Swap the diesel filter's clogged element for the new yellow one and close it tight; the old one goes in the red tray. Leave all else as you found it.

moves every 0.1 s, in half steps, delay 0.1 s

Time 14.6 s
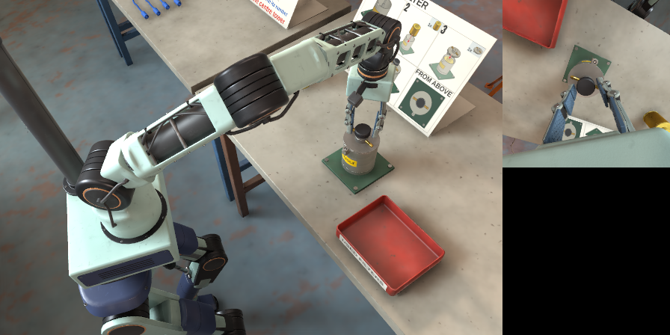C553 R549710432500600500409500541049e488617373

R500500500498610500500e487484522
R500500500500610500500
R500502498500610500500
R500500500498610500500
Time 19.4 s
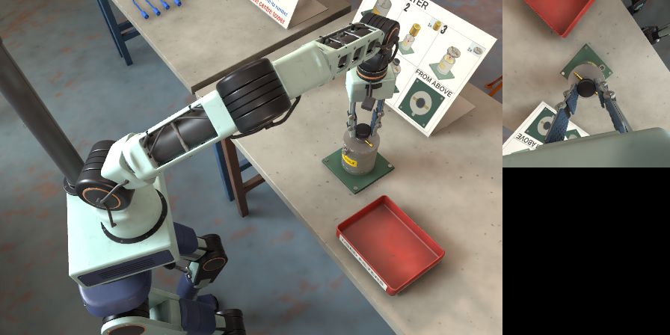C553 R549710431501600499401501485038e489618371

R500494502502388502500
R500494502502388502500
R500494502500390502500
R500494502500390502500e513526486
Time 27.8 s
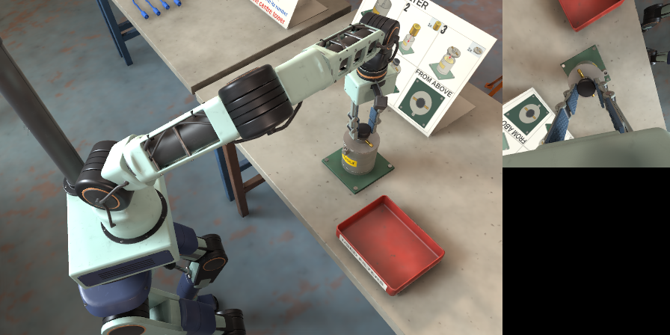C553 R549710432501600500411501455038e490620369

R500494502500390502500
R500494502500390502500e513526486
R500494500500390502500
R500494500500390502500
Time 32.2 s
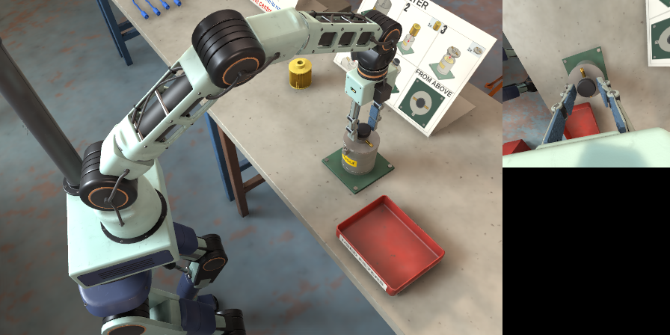C553 R549710432500600500595500532049e480608388

R500500502498610500500
R500500500498610498500e489494522
R500500500498608498500
R500500498500596500500
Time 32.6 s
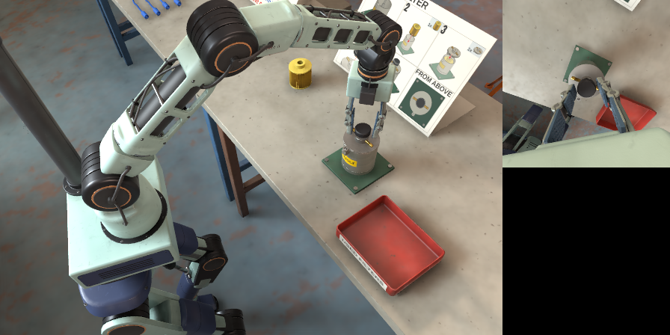C553 R549710432500600500587500451049e477607393

R500500500500576500500
R500500500498544500500
hold
R500500500500502500500
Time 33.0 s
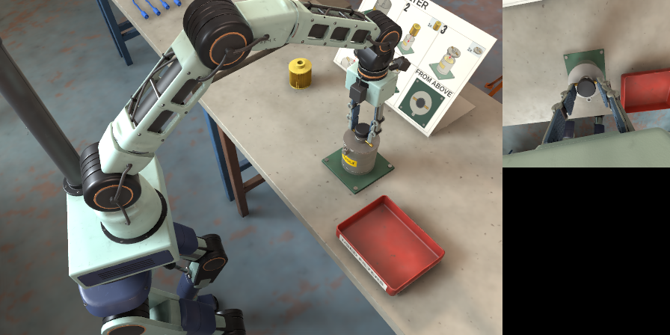C553 R549710432500600500564500423049e476607396

R500500498500500500460
R500500500500500500460
R500500502500500500460
R500500502500500500461
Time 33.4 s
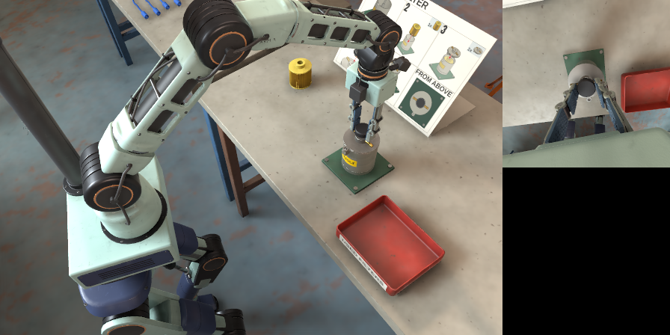C553 R549710432500600500564500423038e476607396

hold
hold
R500500500500494500500
R500500500500468500500
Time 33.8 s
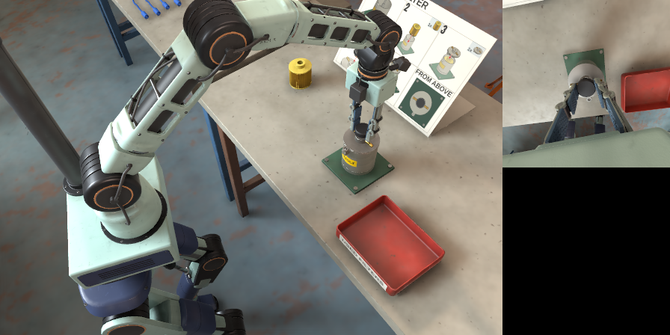C553 R549710432500600500564500423037e476607396

R500500500500436500500
R500500502502410500500
R500500502502396500500e514506470
R500500502502390502500
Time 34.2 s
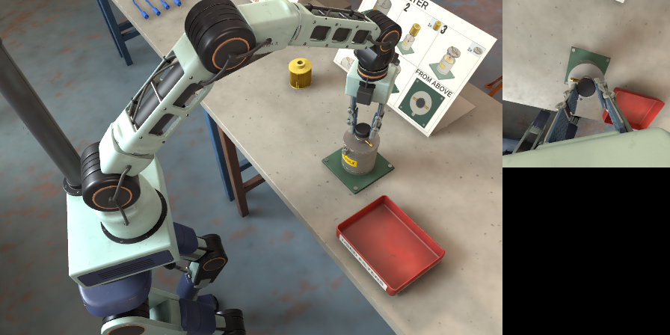C553 R549710432500600500594500465037e477607394

R500500502502390502500
R500498502502390502500
R500498502502390502500
R500498502502388502500e519512469
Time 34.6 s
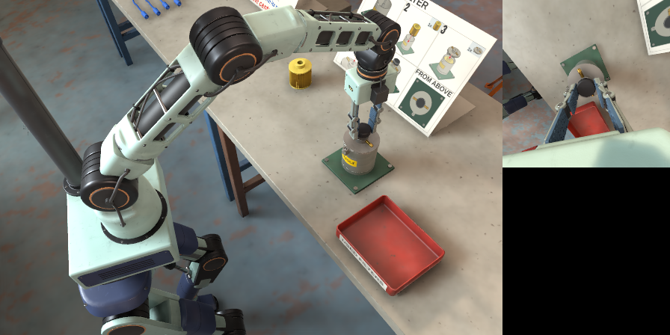C553 R549710432501600500589499546037e479608388

R500498502501388504500
R500498502501390504500
R500498502500390502500
R500498502500390502500
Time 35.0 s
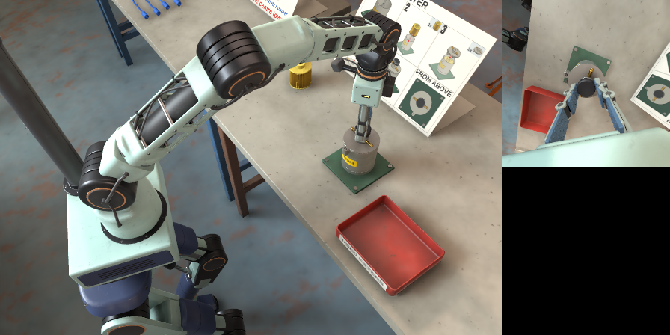C553 R549710432501600500515500599037e483610381

R500498500500390502500e517518475
R500496500500388502500
R500496500500388502500
R500496500500390502500e517520479
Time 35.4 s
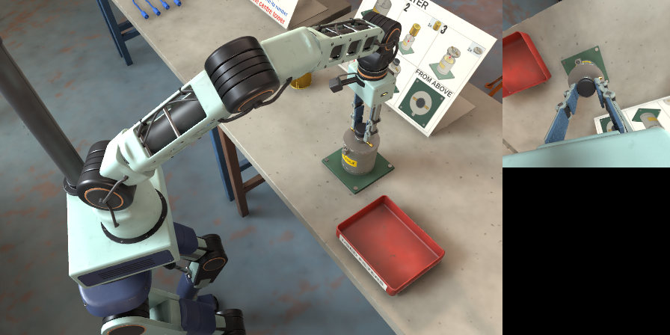C553 R549710432500600500445500584037e485613377

R500496500500390502500
R500496500500390500500
R500496500500390500500e513522478
R500496500500388500500
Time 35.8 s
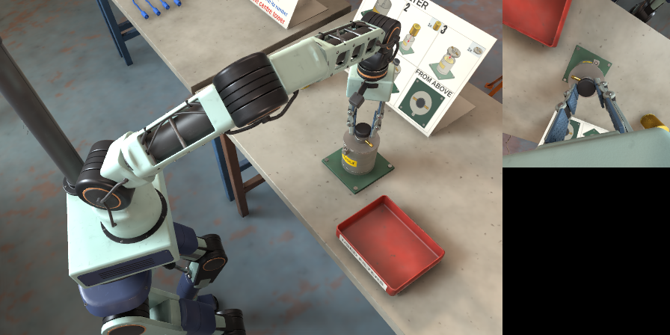C553 R549710432500600500401500516037e488617372

R500494500500390500500
R500494500500390500500
R500494500500388502500e514526480
R500494500500388502500
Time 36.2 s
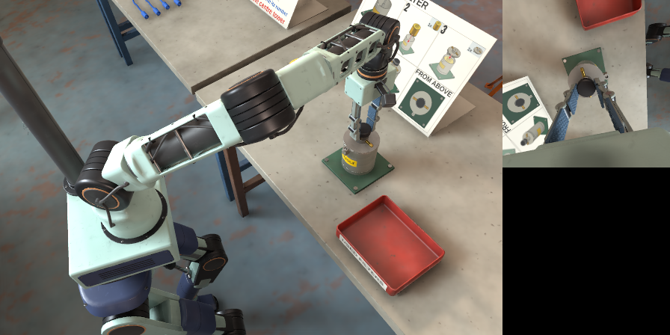C553 R549710432501600500421500438037e490621368

R500494500500390502500
R500494500500390502500
R500494500500390502500e513526488
R500494500500390502500
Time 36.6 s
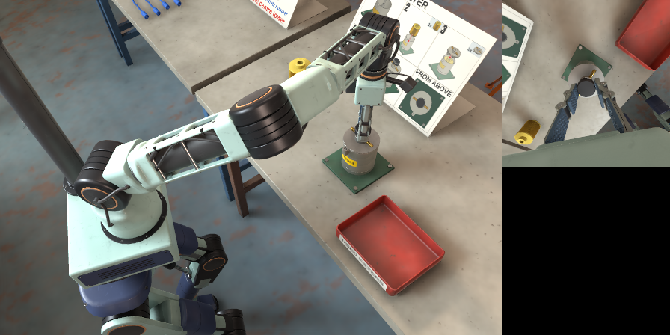C553 R549710431500600500503500400037e494628363

R500492500500390502500
R500492500500404500500e507520493
R500494500500422500500e507520493
R500504500500454500500
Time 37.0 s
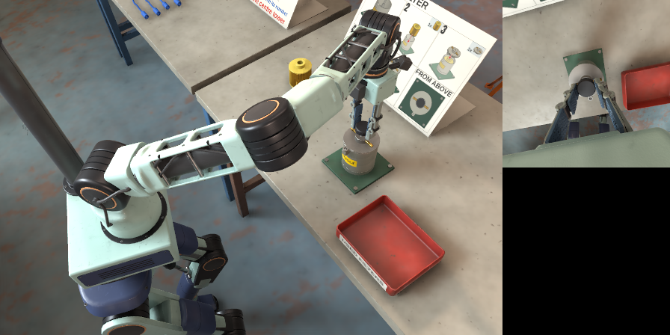C553 R549708431500600500564500423037e495631362

hold
hold
hold
R500486500
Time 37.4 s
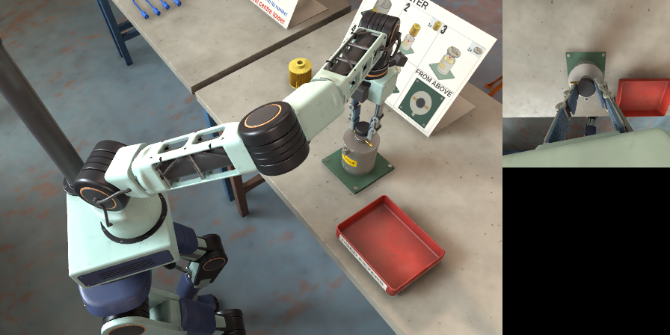C553 R549709431500600500573500432037e496633361

R498470502500504500500
R481458502500514500500
R461456502500522500500
R432474504500530502500
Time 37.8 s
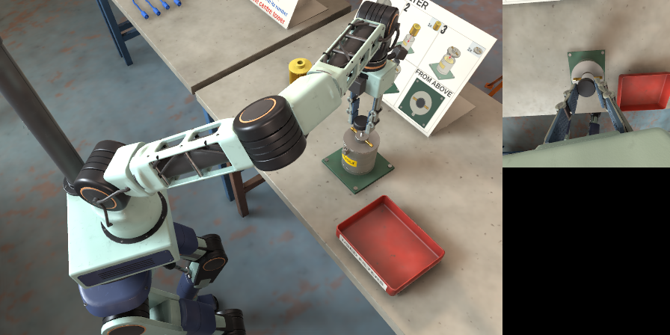C553 R546702432501600501568500427037e494629361

R409498506500536502500
R398520508500538502500e475466474
R398534508500538502500e479474481
R407552507500538502500
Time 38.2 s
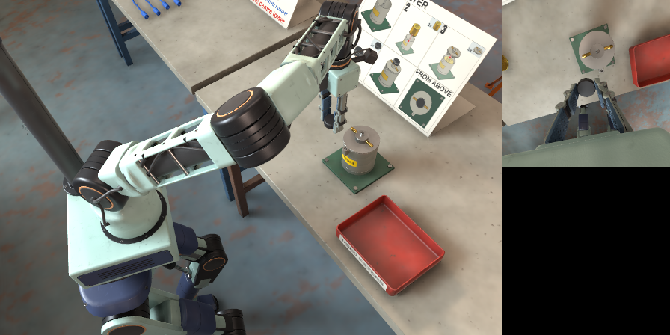C553 R526703434501600500547500412037e488620356

R417566505500538502500
R434578505502538502500
R448590504502538502500
R465598503500538500500e520522522
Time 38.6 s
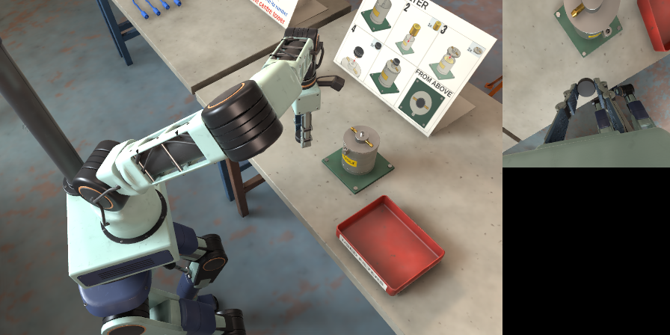C553 R509721435500600500516500401037e486617358

R481596502500536500500
R491580502502530500500
R496560499502522500500
R498542500
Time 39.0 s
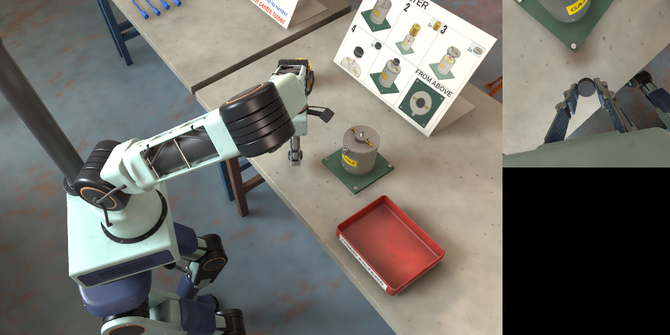C553 R506739435500600500493500400037e491623362

R500526500
R500512500
R500504500
hold
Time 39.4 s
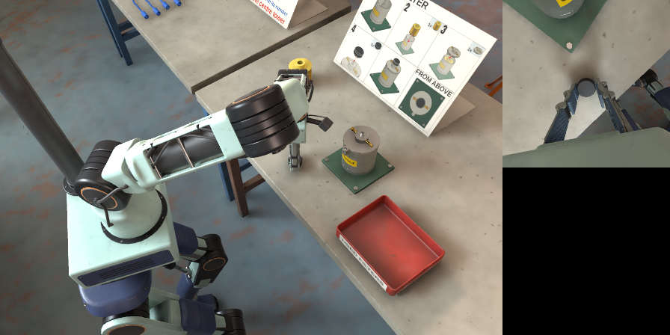C553 R506743435500600500492500400037e492624363

hold
R500498500500500500516
hold
R500498500
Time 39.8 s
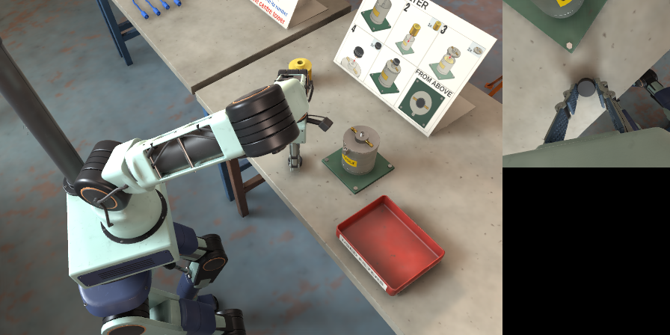C553 R506743435500600500492500400048e492624363

hold
hold
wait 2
R500482498
R502460498500504500500
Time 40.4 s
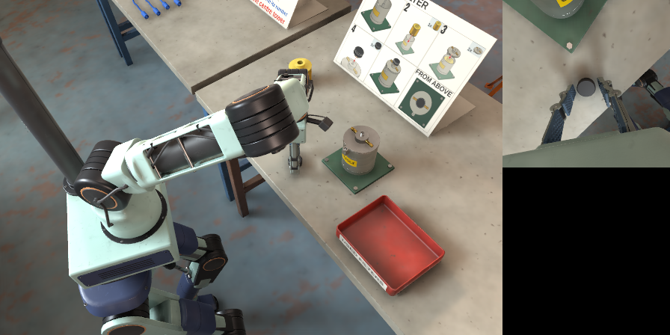C553 R506742435500600500492500400054e491623363

R508436500500514500500e480470488
R518422500498524500497e474464486
R535416497498530500497e474466488
R548418496500534500500
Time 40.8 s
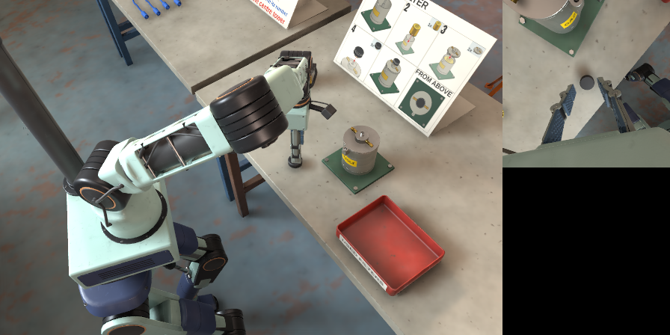C553 R510726435501600500477500403051e486616360

R560422496500536500500
R566426495500536500500
R568430498500536500500
R572434497500536500500
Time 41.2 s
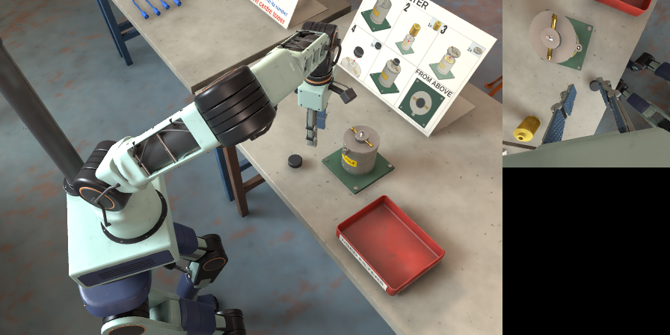C553 R522711434500600501455501411051e483612360

R575436495498536500500
R575440495498536500500e512508523
R575456495500532500500
R571480494500528500500
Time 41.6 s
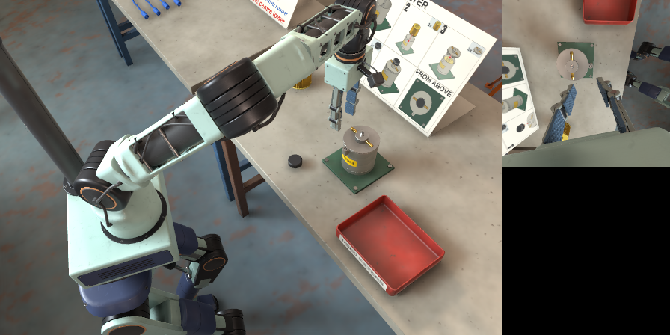C553 R540696433500600501431500428051e485613365

R556516495498528498500
R537544499498526498500
R520550500500520498500
R508540500500514498500
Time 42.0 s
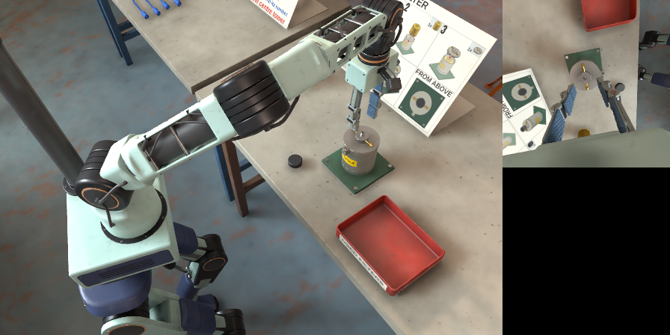C553 R548702432499600500419499441051e488618369

R500520498
R500506500
R500500500500500500500
hold
R500502500
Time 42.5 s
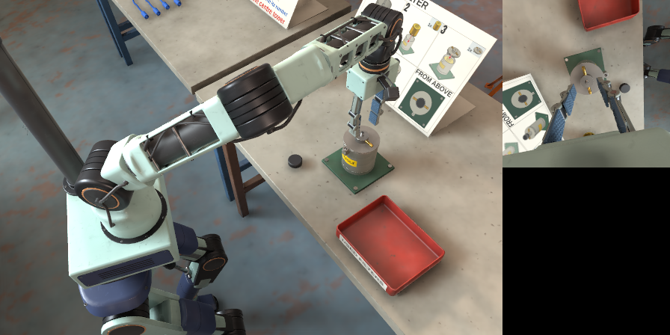C553 R549705432500600500417500445051e490619369

R498512500
R498524498
R498532498
R500534498
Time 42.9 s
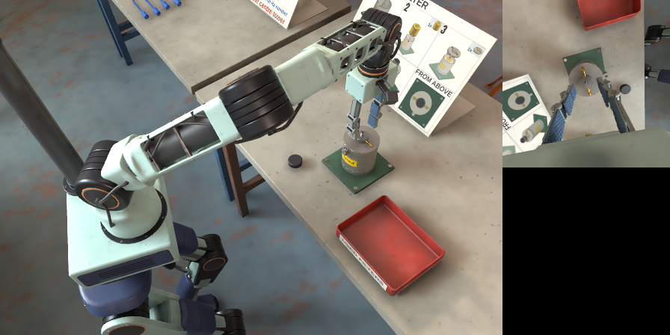C553 R549710432500600500417500445051e490621369

R500528500
R500520500e507512495
R500512500
hold
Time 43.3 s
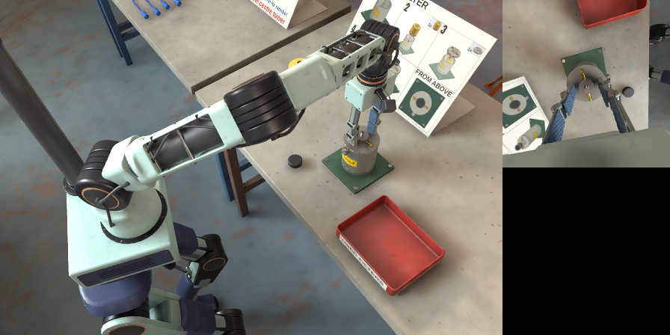C553 R549714431500600500417500445051e491623369

hold
R498498500500500500460
R500500500500500500460
R500500500500500500460
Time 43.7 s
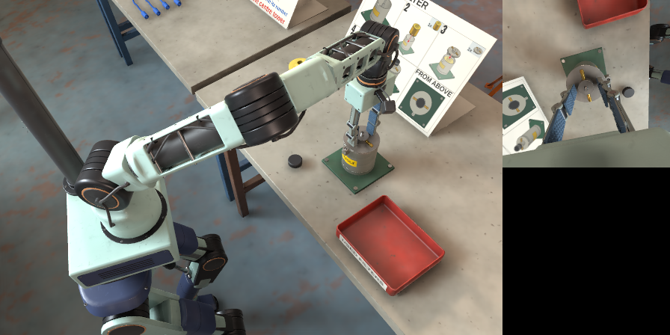C553 R549715431500600500417500445045e492623368

R500500500500500500460
hold
hold
hold
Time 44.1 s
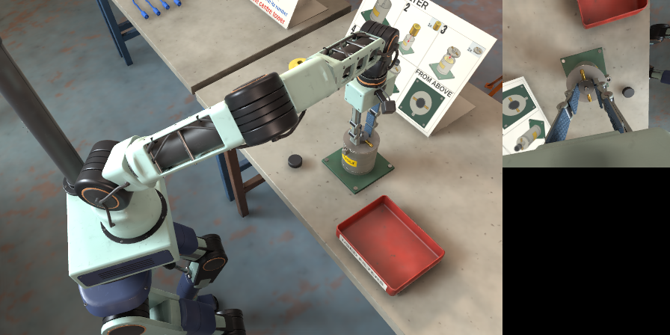C553 R549715431500600500417500445033e492623368

hold
R500486500
R500472500
R500464500
R500462500
R500460500500502500500
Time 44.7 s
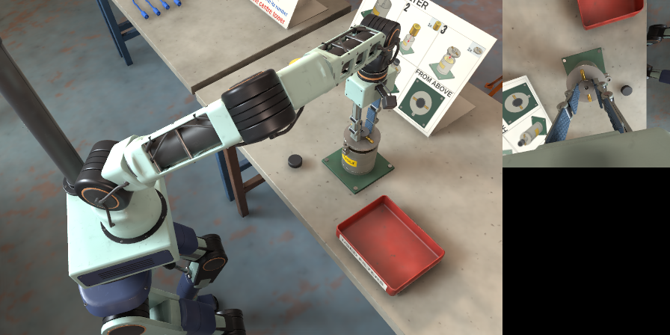C553 R549710431500600500417500445033e491621368

R497460505500504500500
R479464522500512500500
R459466542500522500500
R440472561498530500500e481474531
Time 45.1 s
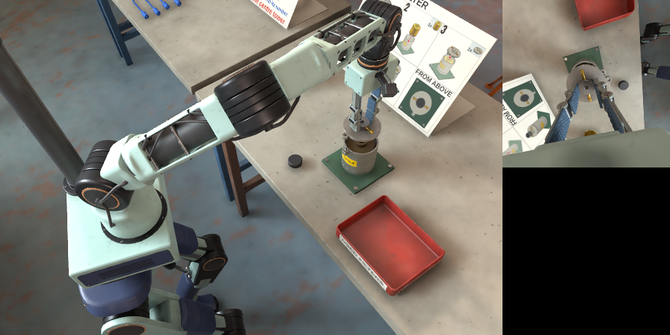C553 R547702433500600500414500449033e488617370

R430482573498536500500
R425496578500536500500
R425510578502536500500
R433538568500536500500
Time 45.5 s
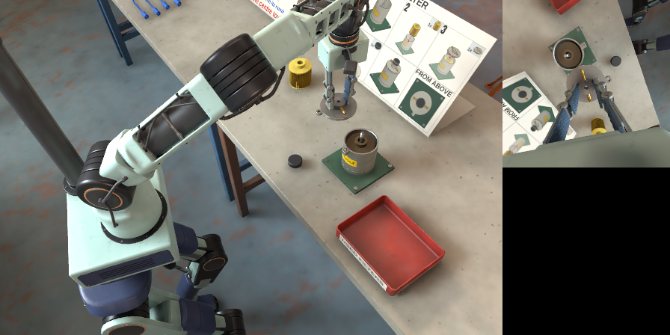C553 R532698449500600500404500472033e484611378

R444566556500538502500
R461588539502538500500e513522533
R479598522502536500500e519532526
R490604508502536500500e521536525
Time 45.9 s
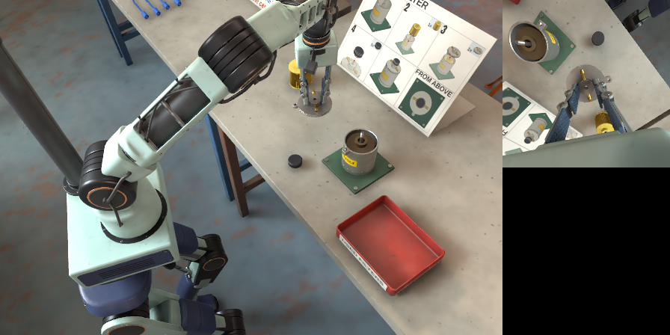C553 R521711461500600499400500500033e483612388

R498602502500534500500e520536522
R498582500500528500500e516530520
R500560500500520498500e511522515
R500538500500510498500
